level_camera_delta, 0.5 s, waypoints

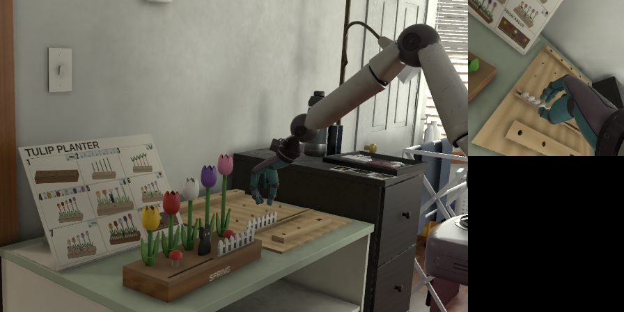R 104 386 1502, 4 100 -3, -80 5 60, 16, tips 14 32 124, 24 62 125, 6 62 125, -10 40 66, -22 39 59. Base. Camera 495, 1 17 98, 100 -5 0

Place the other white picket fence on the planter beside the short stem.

R507533546501501501501t500500500i500499500m500500500r500500500l500500500 B500500500
